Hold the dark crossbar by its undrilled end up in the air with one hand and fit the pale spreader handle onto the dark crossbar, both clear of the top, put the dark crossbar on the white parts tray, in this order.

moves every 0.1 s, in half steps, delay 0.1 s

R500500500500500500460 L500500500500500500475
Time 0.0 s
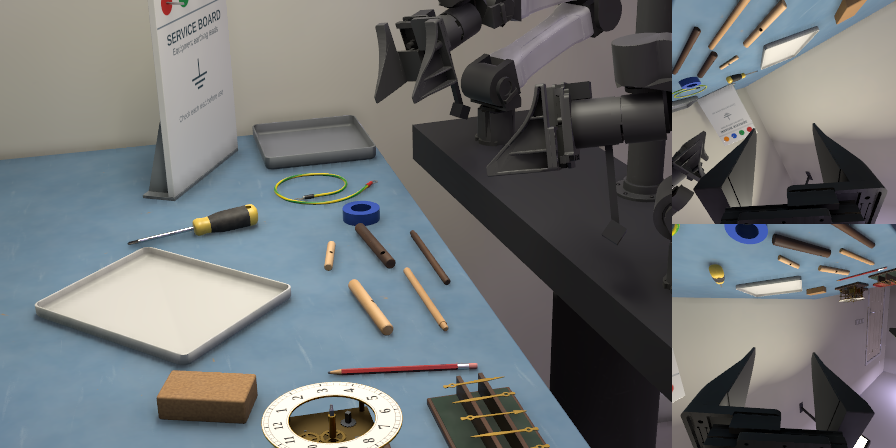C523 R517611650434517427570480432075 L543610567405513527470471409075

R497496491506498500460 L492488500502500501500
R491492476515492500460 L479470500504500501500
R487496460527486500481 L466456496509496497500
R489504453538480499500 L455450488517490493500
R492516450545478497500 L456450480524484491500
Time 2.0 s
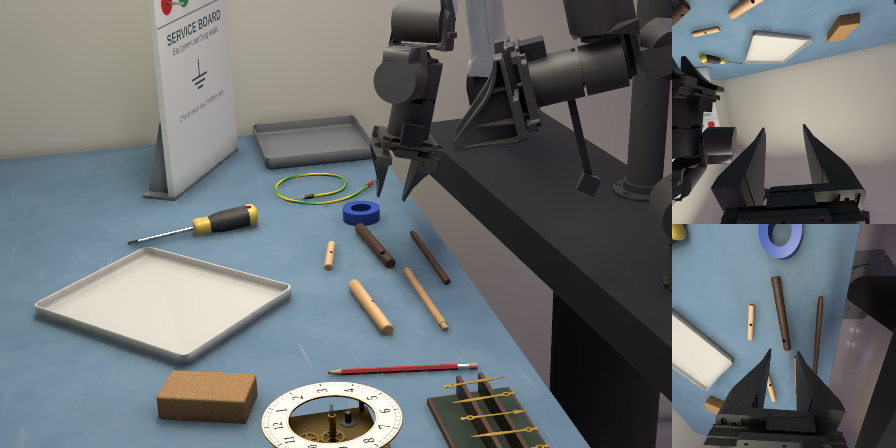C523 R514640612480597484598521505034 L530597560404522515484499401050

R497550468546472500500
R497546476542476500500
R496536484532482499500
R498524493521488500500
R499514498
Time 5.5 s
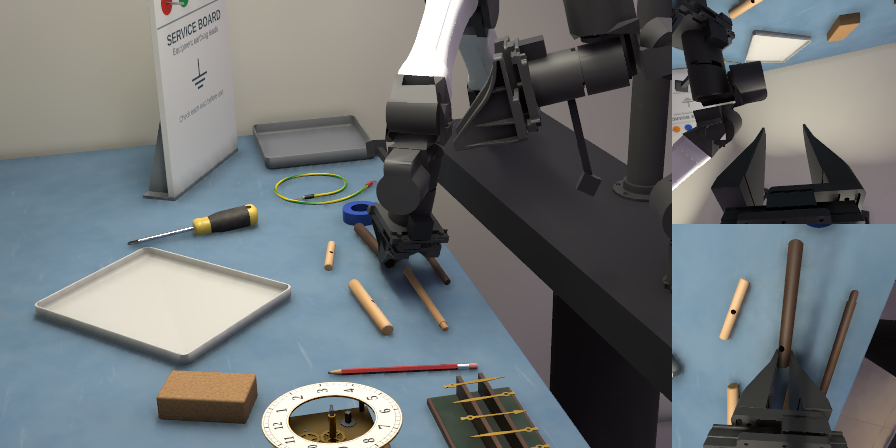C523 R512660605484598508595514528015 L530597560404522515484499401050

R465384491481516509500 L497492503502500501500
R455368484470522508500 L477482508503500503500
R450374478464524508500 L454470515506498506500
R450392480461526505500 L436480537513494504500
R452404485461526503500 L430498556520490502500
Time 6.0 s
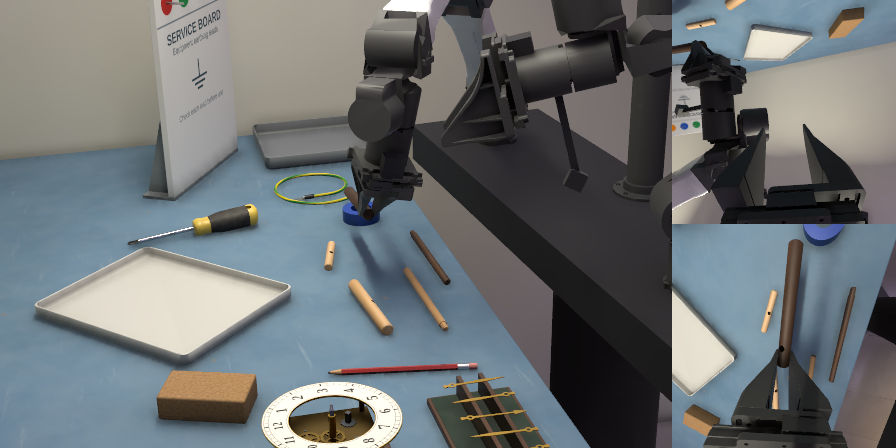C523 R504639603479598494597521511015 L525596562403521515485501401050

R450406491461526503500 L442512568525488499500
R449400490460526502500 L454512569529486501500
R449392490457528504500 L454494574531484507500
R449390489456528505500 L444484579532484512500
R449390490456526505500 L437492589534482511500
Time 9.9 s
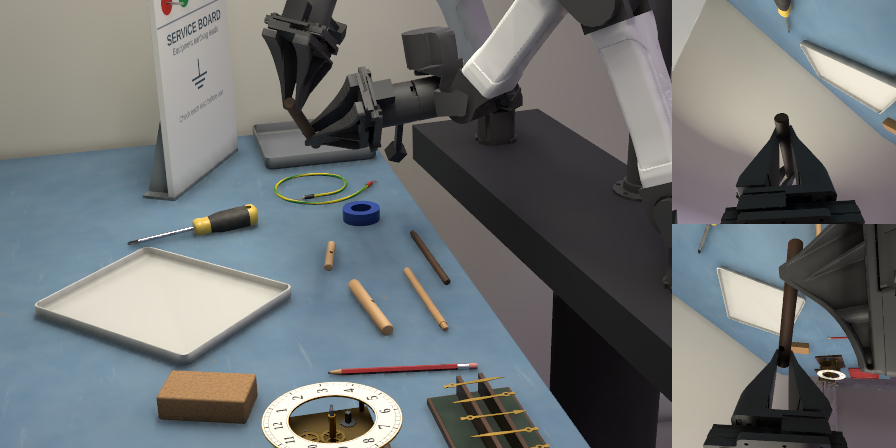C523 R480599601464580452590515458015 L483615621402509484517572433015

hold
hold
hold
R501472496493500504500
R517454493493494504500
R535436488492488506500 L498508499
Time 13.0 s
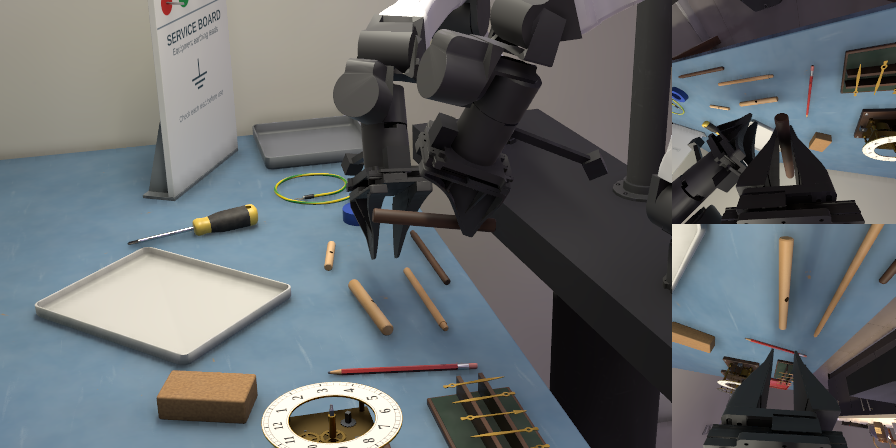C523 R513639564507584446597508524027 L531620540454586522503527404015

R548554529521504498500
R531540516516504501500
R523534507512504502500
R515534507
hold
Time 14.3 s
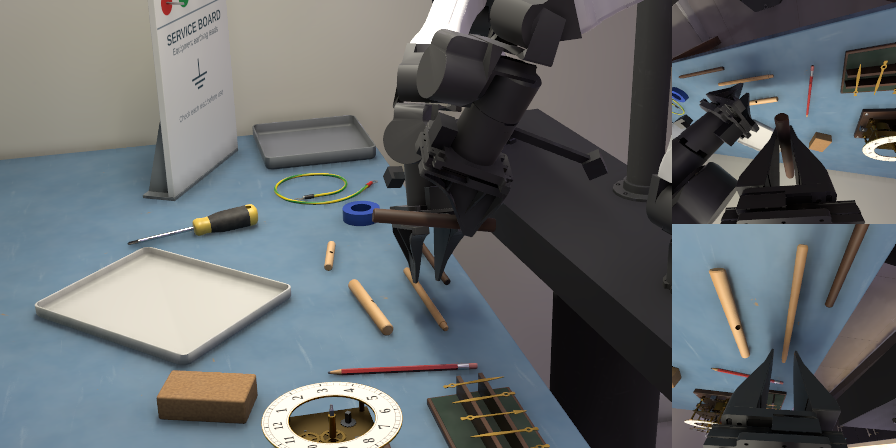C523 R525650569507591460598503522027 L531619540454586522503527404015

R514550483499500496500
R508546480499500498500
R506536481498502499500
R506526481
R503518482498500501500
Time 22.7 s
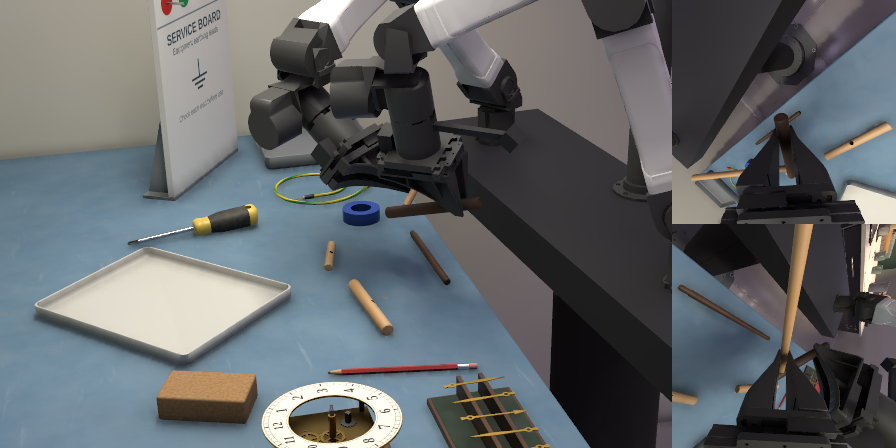C523 R522632604560563451544423455009 L535633589514593534458537417015

R426514402 L556432624567536493500
R427516404 L556434624567536493500
R431516405450498539500 L555434621564534495500
hold
L553434621565532493500
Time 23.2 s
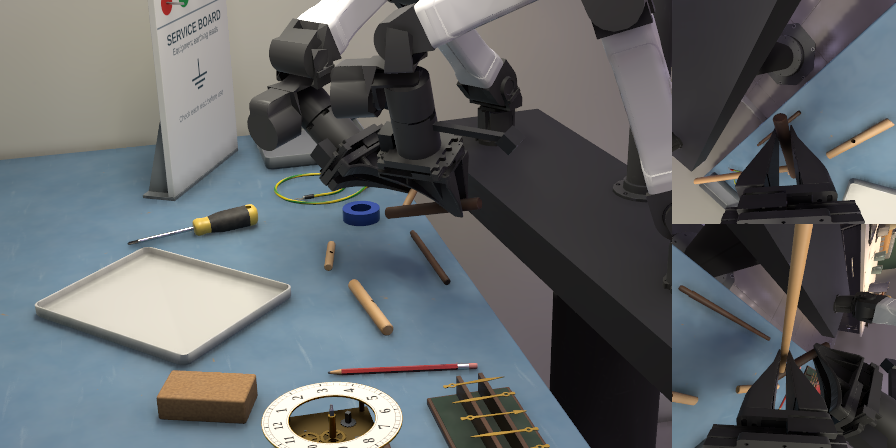C523 R522632604560563452544423454009 L535633589514593534454537419016

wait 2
R439514420458498535500 L544444601555524492500
R450512437466500527500 L536456580542516492500
R462510453475500521500 L530468559530508490500
R472508468483500516500 L521480540519502491500
R483506480489500509500 L511488524512498493500
R495502490494500505500 L503494509505496497500
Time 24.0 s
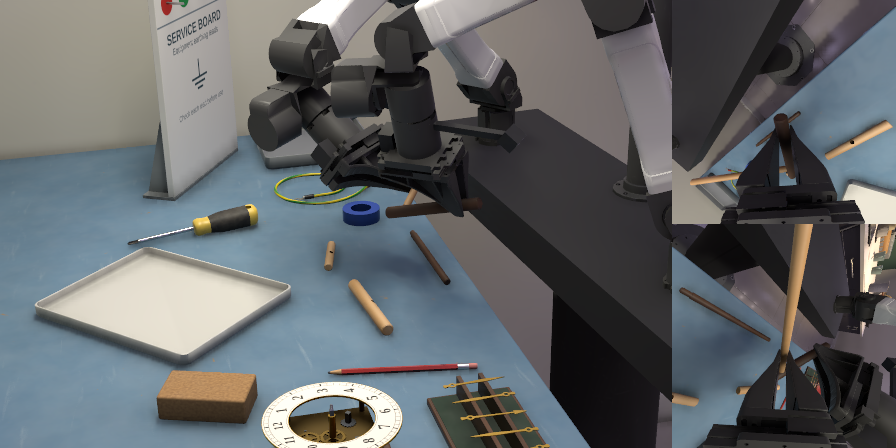C523 R522632604561563452543423453009 L535633588514594532457535417015

R506500500501500498500 L495500494498494499500
R512496510506500494500 L489506480493492502500
R514496510506500494500 L489508480491494501500
hold
L490506484
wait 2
L490506484493496502540
hold
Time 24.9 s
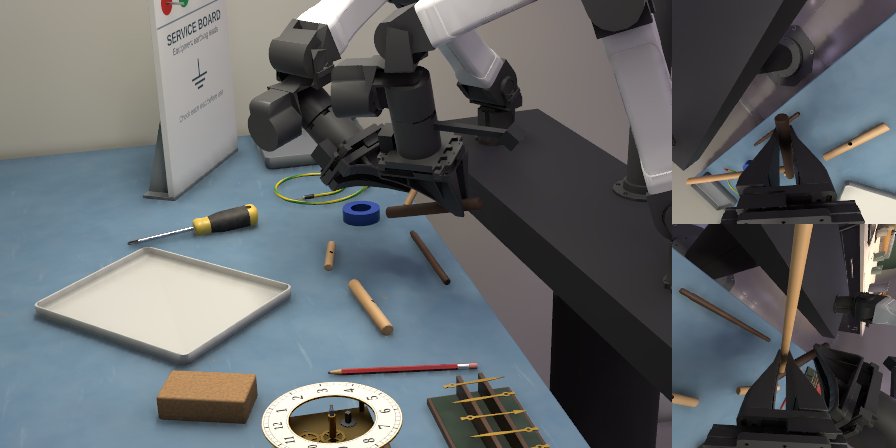C523 R523631605562563453543423453009 L535633587513594531460534415015

hold
hold
hold
hold
L490496486497498503500
L484478476498498506500
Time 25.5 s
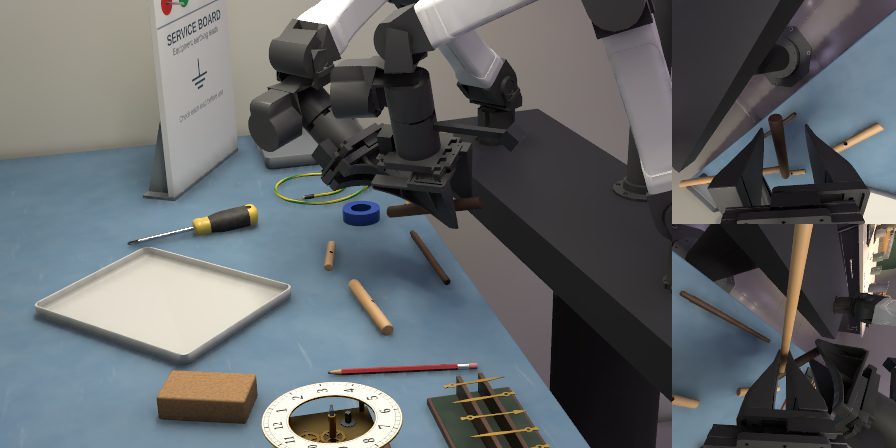C523 R523631605562563453542423452009 L534634586513595529460532414055

L484466457
L490462436498500508500
R497496503502504499500 L508464421500500508500
R475494499503510505500 L527466406496500511500
R453496498503518509500 L543474394493498510500
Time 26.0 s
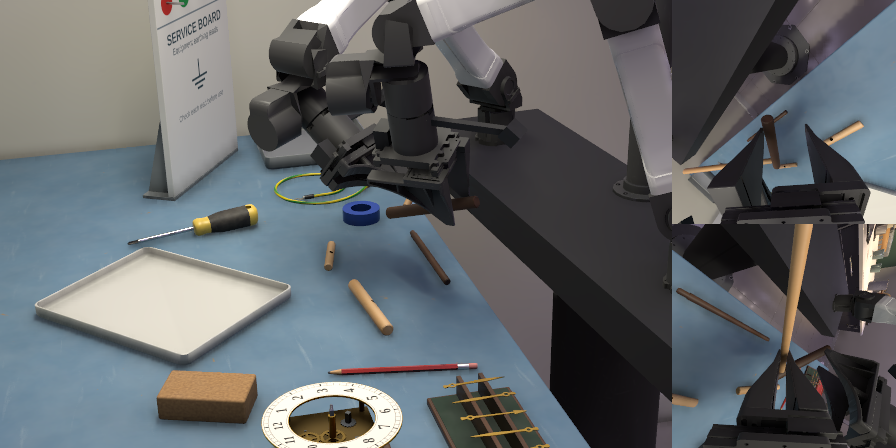C523 R522631604562563452542423452009 L533629579511595531461532414055

R423498493504532514500 L553478397493498510500
R402496487504542516500 L547482410493498508500
R391490479503546518500 L541486422495498509500
R388492476500546519500 L532490445
R388500478503546518500 L521494471497500503500
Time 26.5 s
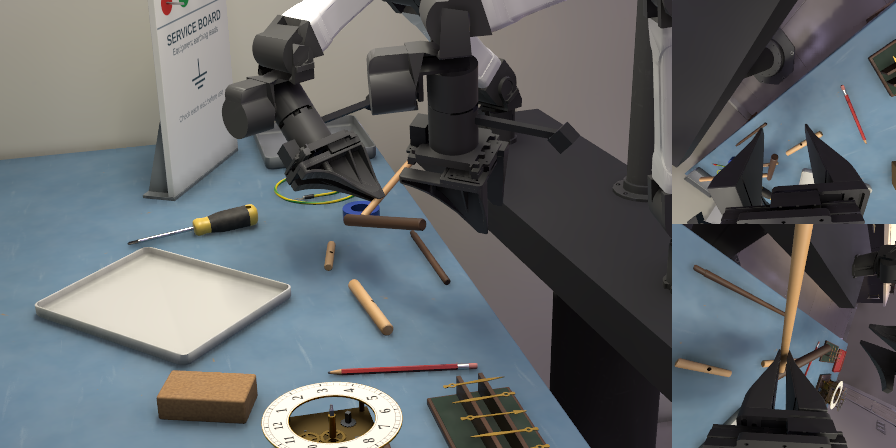C523 R506634603544570443533429438009 L541623556500596528460525412055

R389508480504548514500
R390508483504548514500
R390514485504548514500
R395518489504548514500
R399518490504548514500
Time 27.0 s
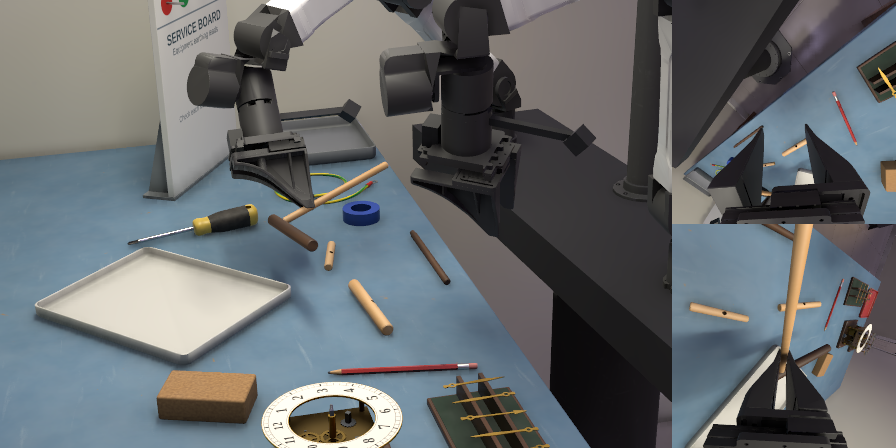C523 R482634599511575435517434427009 L543623552499596527460524411055

R398514492502548513500
R398516492502548513500
R395514493502548513500
R398508492500548515500
R398504492499548516500
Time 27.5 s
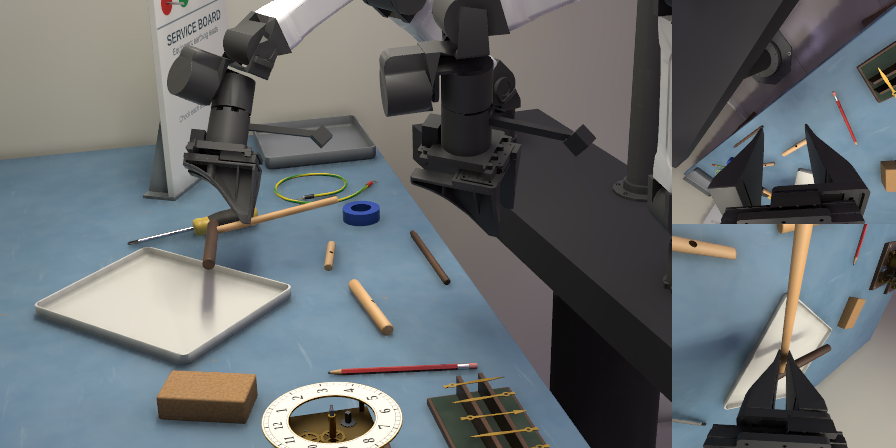C523 R463637597483577438497437423009 L543623552499596527460524411055

R400508490499548516500
R405514490499546516500
R417524491497544516500
R433532494498538514500
R454530494499528510500
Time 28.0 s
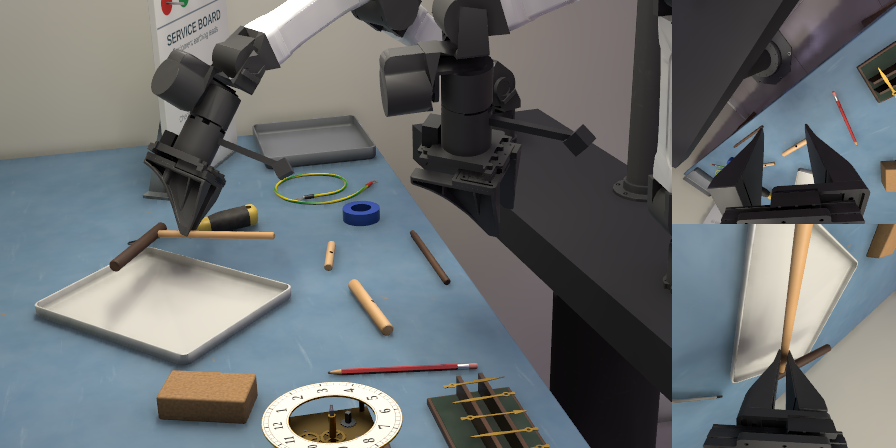C523 R440641595451573453474436428009 L543623552499596527460524411055

hold
hold
hold
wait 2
R496512484499500502500
R499526483502500501500
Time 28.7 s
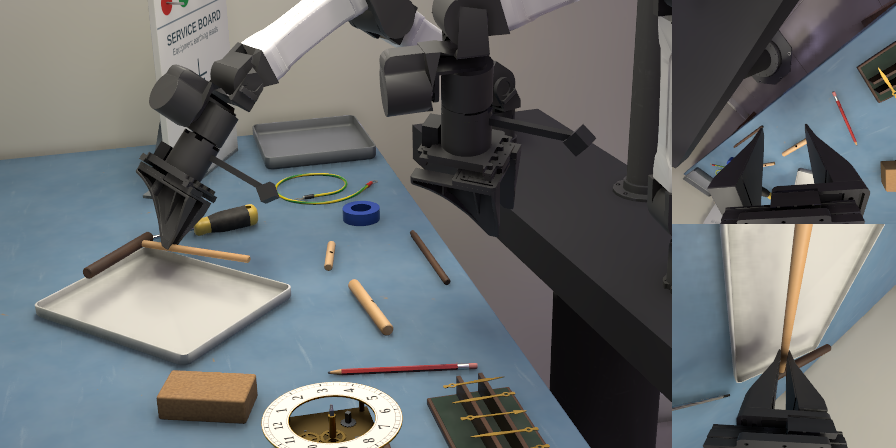C523 R435645596443572460468435431009 L543623552499596527460524411055

R501540484502500499500
R504546489505502497500
R504546493
R506540495502502499500
R505534497
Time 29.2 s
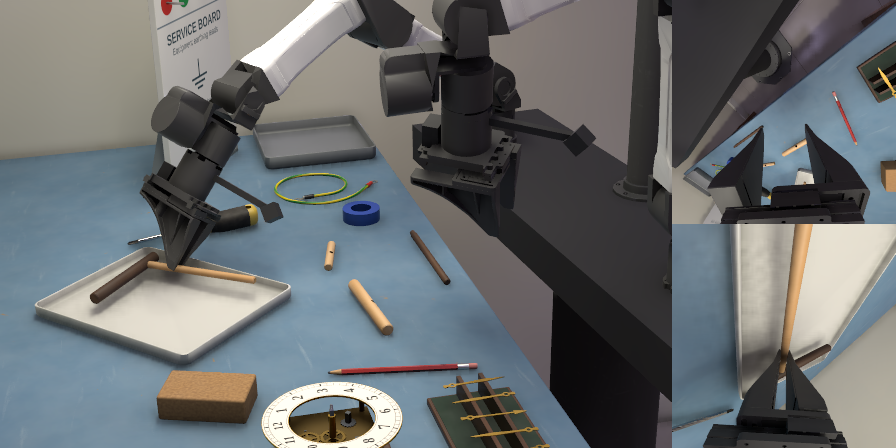C523 R437653594445574462466438429009 L543623552499596527460524411055

R505538497
R505540497
R506540500
R506532500
hold
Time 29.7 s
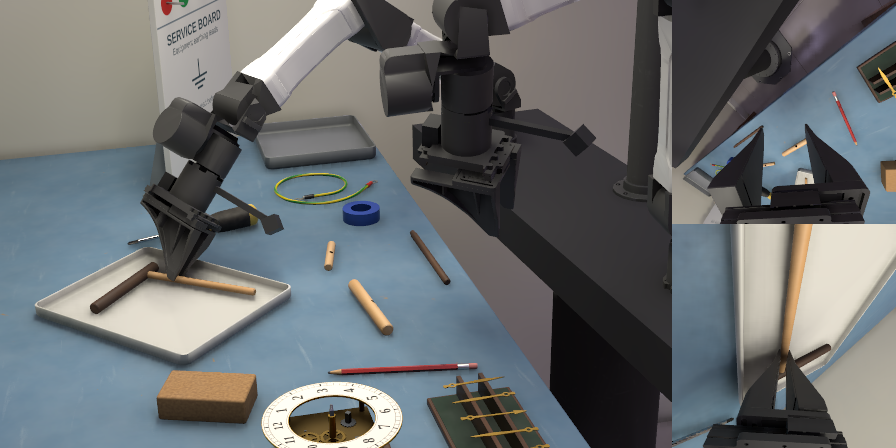C523 R436656594444573461467437429009 L543623552499596527460524411055

R510532503
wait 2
R506532502
R501532502503500497500
R501536504
R505540506505500497500
R508546509506500495500
R509550513506500494500
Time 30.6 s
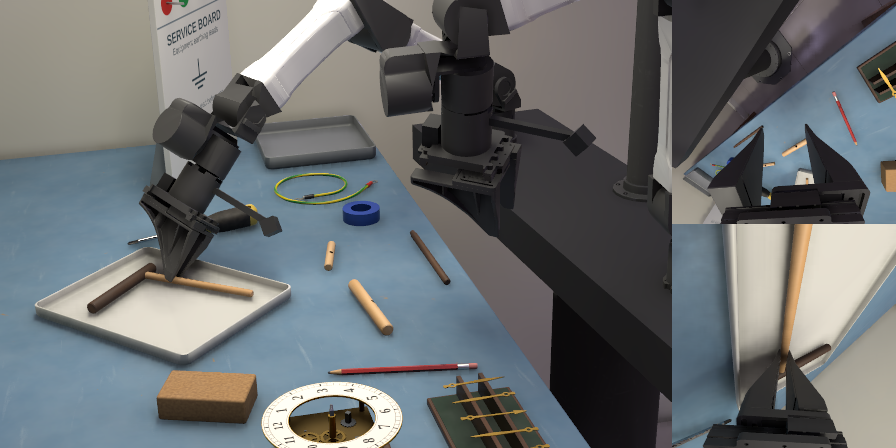C523 R435656594443572461468436430009 L543623552499596527460524411055

hold
hold
hold
R513550512509500492516
hold
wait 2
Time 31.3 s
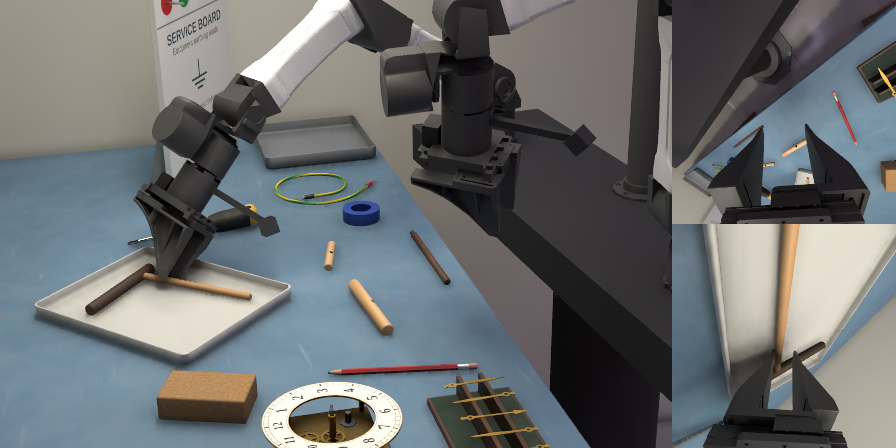C523 R434655592441570459469434431024 L543623552499596527460524411055

R519560520
R519560520512500489500
R517546520509500490500
R516520517508500494500
R524486518507500496500
R536446526506500495500
R543406530
R542372527499500502500
R537364524
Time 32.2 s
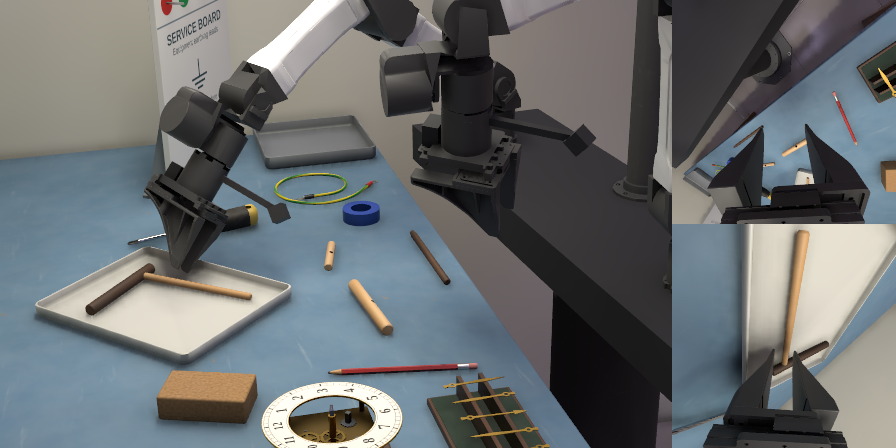C523 R440650596444574462467438429025 L543623552499596527460524411055

R535382521
R528422517
R522464511
hold
hold
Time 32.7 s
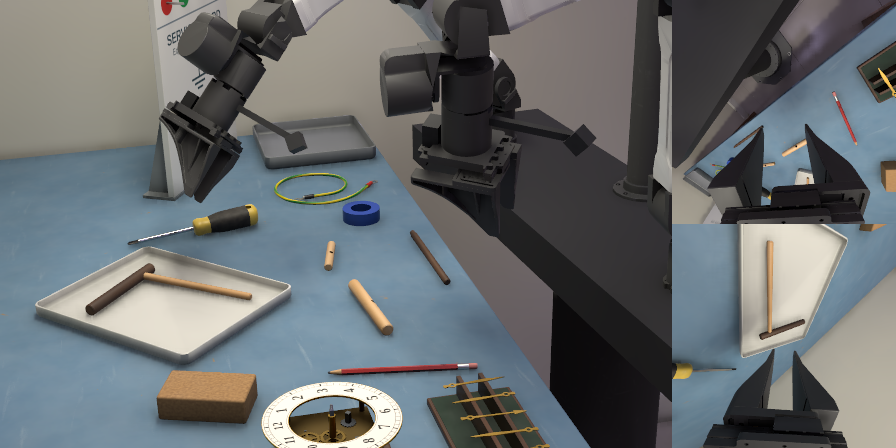C523 R445628600442571460469435431025 L543623552499596527460524411055

hold
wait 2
R508494502500502500500
hold
R506494500
hold
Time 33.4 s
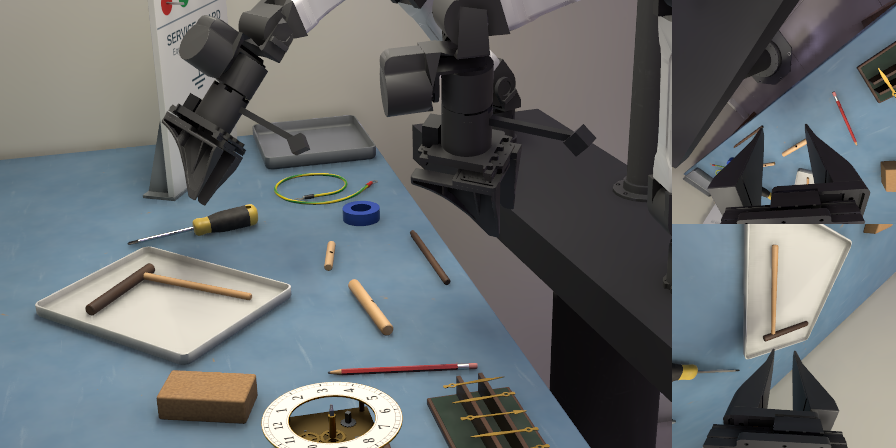C523 R446629601443572461468436430025 L543623552499596527460524411055

hold
hold
hold
hold
hold
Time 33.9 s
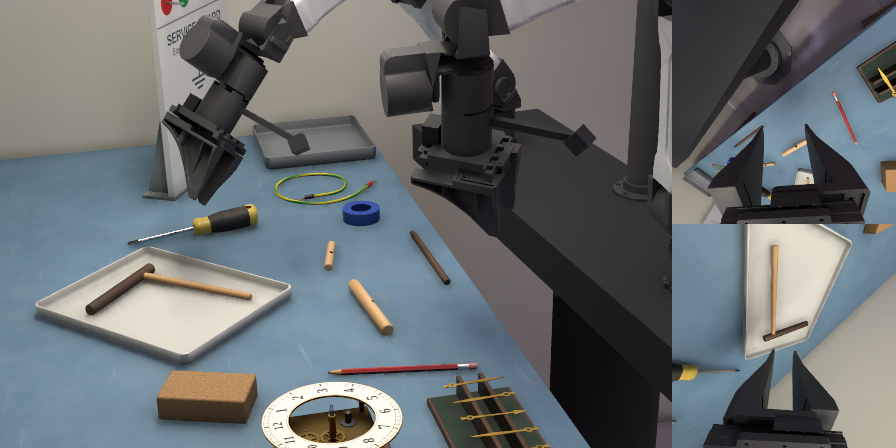C523 R446629601443572461468436430025 L543623552499596527460524411055

hold
hold
hold
hold
hold
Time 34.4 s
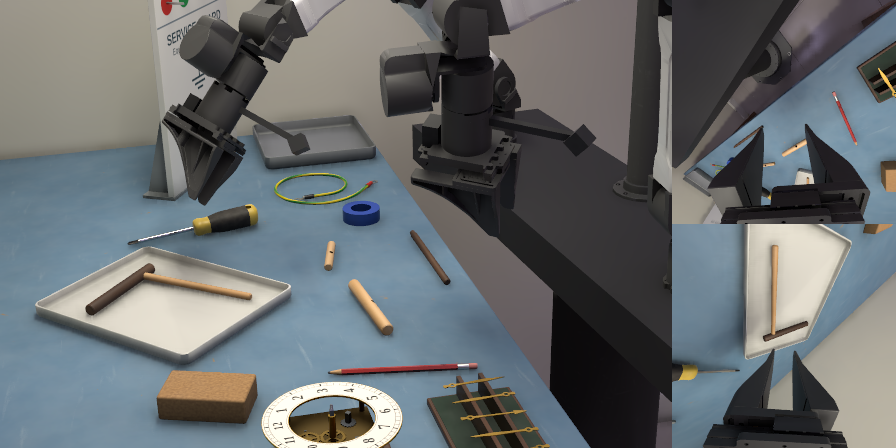C523 R446629601443572461468436430025 L543623552499596527460524411055

done
